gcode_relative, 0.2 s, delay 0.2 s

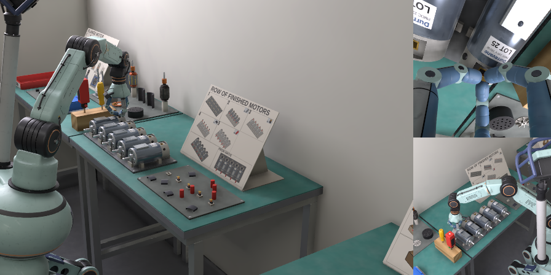R 443 408 879, -2 3 -100, 2 100 3, 6, tips 0 -9 133, 10 6 133, -10 6 132. Base. Camera -571 -1835 1722, 51 78 -36, 84 -55 0

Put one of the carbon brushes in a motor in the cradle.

G91 G1 X0.1 Y-0.8 Z3.1 A0.0 B0.0 C0.0 S20.0
M100 (thumb) 0.0 -4.7 0.4
M100 (index) 2.1 1.2 0.1
M100 (middle) -2.1 1.2 0.1
